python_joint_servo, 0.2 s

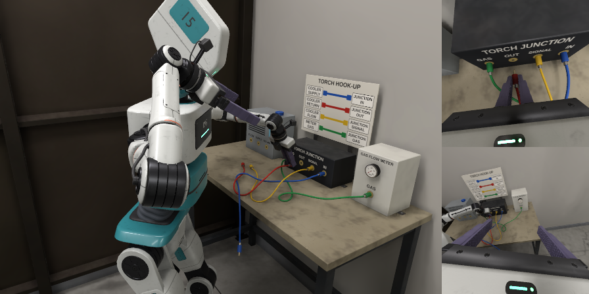R joints 98 61 -19 139 -67 89 66, 292 -130 1285, 62 61 -50, 55 -79 -29, 128. L joints 20 77 -25 116 48 -84 -105, 454 491 892, 36 34 -87, 68 -73 -1, 16. Torso joints 357. Base. Camera 411 -998 1470, -19 93 -33, 98 21 1
right.servo_j([1.706, 1.060, -0.336, 2.426, -1.166, 1.558, 1.153])
right.gripper.move(0.128)
left.servo_j([0.341, 1.337, -0.429, 2.030, 0.831, -1.462, -1.830])
left.gripper.move(0.016)
torso.move(0.357)
base.move(0.000, 0.000, 0.000)

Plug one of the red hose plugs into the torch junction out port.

left.servo_j([0.329, 1.349, -0.427, 2.031, 0.832, -1.439, -1.824])
left.gripper.move(0.000)
